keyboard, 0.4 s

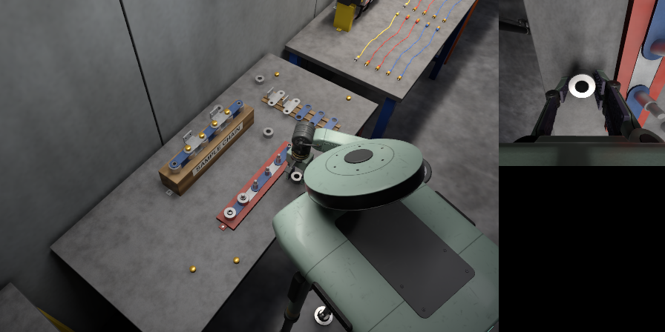R 176 1237 831, 0 100 0, -80 0 60, 43. Base. Camera 1259, 0 81 58, 100 0 0

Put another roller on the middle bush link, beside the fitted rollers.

> x10
